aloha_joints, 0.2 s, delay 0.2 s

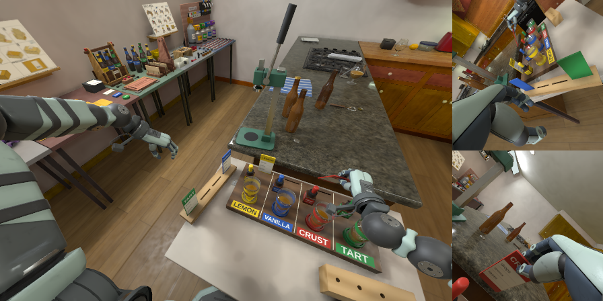R joints 135 70 18 135 -19 58 -79, 520 -282 190, 64 2 -77, 77 -14 63, 0, tips 12 35 104, 20 45 105, 5 46 105, -8 36 47. L joints 148 37 -8 92 -17 -51 -85, 488 328 188, -1 0 -100, -35 94 0, 37, tips 13 -15 104, 20 -64 105, 5 -64 105, -9 -34 55. Torso joints 745. Base. Camera 133 17 640, 68 16 -71, 22 -98 0
[2.586, 0.654, -0.147, 1.610, -0.297, -0.883, -1.483, 0.46, 0.013, -0.015, 0.104, 0.020, -0.064, 0.105, 0.005, -0.064, 0.105, -0.009, -0.034, 0.055, 2.356, 1.224, 0.314, 2.353, -0.338, 1.005, -1.382, 0.00, 0.012, 0.035, 0.104, 0.020, 0.045, 0.105, 0.005, 0.046, 0.105, -0.008, 0.036, 0.047, 0.745, 0.000, 0.000, 0.000]

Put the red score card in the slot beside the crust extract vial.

[2.586, 0.654, -0.148, 1.613, -0.297, -0.880, -1.484, 0.46, 0.013, -0.015, 0.104, 0.019, -0.064, 0.106, 0.005, -0.063, 0.105, -0.008, -0.034, 0.055, 1.968, 1.138, 0.341, 2.261, -0.970, 0.977, -1.788, 0.00, 0.019, 0.072, 0.080, 0.015, 0.025, 0.095, 0.004, 0.025, 0.091, -0.008, 0.036, 0.047, 0.746, 0.000, 0.000, 0.000]
